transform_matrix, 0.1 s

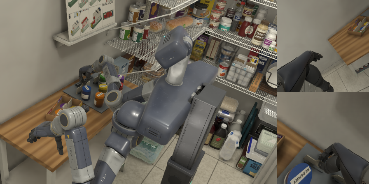R 653 -283 74, 9 0 -100, 100 -3 9, 1, tips 15 37 124, 24 53 125, 6 53 125, -10 40 66, -21 39 60. L 331 343 241, 0 0 -100, -100 0 0, 96, tips 15 12 123, 21 -106 124, 4 -106 125, -13 -107 122, -28 -104 102. Base. Camera -225 932 1070, 32 -77 -56, -85 -49 18
right matrix: 0.033 0.996 0.088 0.653 0.999 -0.033 -0.002 -0.283 0.001 0.088 -0.996 0.074; gripper: 0.001; thumb: 0.015 0.037 0.124; index: 0.024 0.053 0.125; middle: 0.006 0.053 0.125; ring: -0.010 0.040 0.066; little: -0.021 0.039 0.060
left matrix: 0.000 -1.000 -0.002 0.331 -1.000 0.000 -0.002 0.343 0.002 0.002 -1.000 0.241; gripper: 0.096; thumb: 0.015 0.012 0.123; index: 0.021 -0.106 0.124; middle: 0.004 -0.106 0.125; ring: -0.013 -0.107 0.122; little: -0.028 -0.104 0.102
base: 0.000 0.000 0.000

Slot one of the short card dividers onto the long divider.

right gripper: 0.000; thumb: 0.017 0.050 0.119; index: 0.022 0.048 0.123; middle: 0.005 0.048 0.122; ring: -0.010 0.040 0.064; little: -0.021 0.039 0.057
left matrix: -0.001 -1.000 -0.001 0.331 -1.000 0.001 -0.002 0.343 0.002 0.001 -1.000 0.241
